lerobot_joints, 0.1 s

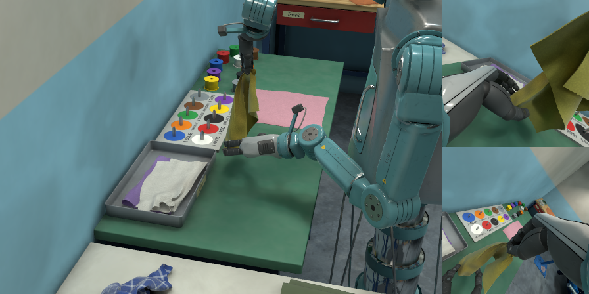R joints 118 13 -115 104 97 -105 158, 421 -134 292, -2 -5 -100, 26 -97 5, 0, tips 14 37 124, 21 43 123, 4 48 125. L joints 5 0 -54 96 -56 -49 137, 428 -85 99, 56 -71 -42, -78 -62 0, 47, tips 15 -14 125, 21 -76 126, 4 -76 125. Torso joints 390. Base. Camera 229 1361 917, 15 -86 -49, -98 -18 2
{"right_j1.pos": 118.1, "right_j2.pos": 12.7, "right_j3.pos": -114.6, "right_j4.pos": 104.5, "right_j5.pos": 96.8, "right_j6.pos": -104.7, "right_j7.pos": 158.1, "right_grip.pos": 0, "right_thumb_x.pos": 13.9, "right_thumb_y.pos": 37.0, "right_thumb_z.pos": 124.3, "right_index_x.pos": 20.9, "right_index_y.pos": 43.4, "right_index_z.pos": 123.2, "right_middle_x.pos": 4.0, "right_middle_y.pos": 48.2, "right_middle_z.pos": 125.4, "left_j1.pos": 4.7, "left_j2.pos": 0.0, "left_j3.pos": -53.5, "left_j4.pos": 95.5, "left_j5.pos": -56.3, "left_j6.pos": -48.5, "left_j7.pos": 136.6, "left_grip.pos": 49, "left_thumb_x.pos": 15.4, "left_thumb_y.pos": -14.4, "left_thumb_z.pos": 124.6, "left_index_x.pos": 21.0, "left_index_y.pos": -75.9, "left_index_z.pos": 125.5, "left_middle_x.pos": 4.2, "left_middle_y.pos": -76.4, "left_middle_z.pos": 125.4, "t1.pos": 389.8, "forward.pos": 0.0, "left.pos": 0.0, "turn_left.pos": 0.0}

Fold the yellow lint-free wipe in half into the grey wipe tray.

{"right_j1.pos": 118.1, "right_j2.pos": 12.7, "right_j3.pos": -114.6, "right_j4.pos": 104.4, "right_j5.pos": 96.8, "right_j6.pos": -104.7, "right_j7.pos": 158.1, "right_grip.pos": 0, "right_thumb_x.pos": 17.2, "right_thumb_y.pos": 58.9, "right_thumb_z.pos": 115.7, "right_index_x.pos": 19.6, "right_index_y.pos": 33.4, "right_index_z.pos": 118.4, "right_middle_x.pos": 4.8, "right_middle_y.pos": 40.2, "right_middle_z.pos": 121.0, "left_j1.pos": 4.7, "left_j2.pos": 0.0, "left_j3.pos": -53.5, "left_j4.pos": 95.5, "left_j5.pos": -56.3, "left_j6.pos": -48.5, "left_j7.pos": 136.6, "left_grip.pos": 37, "left_thumb_x.pos": 15.4, "left_thumb_y.pos": -21.5, "left_thumb_z.pos": 124.6, "left_index_x.pos": 21.0, "left_index_y.pos": -71.6, "left_index_z.pos": 125.5, "left_middle_x.pos": 4.2, "left_middle_y.pos": -72.2, "left_middle_z.pos": 125.3, "t1.pos": 389.8, "forward.pos": 0.0, "left.pos": 0.1, "turn_left.pos": 0.0}
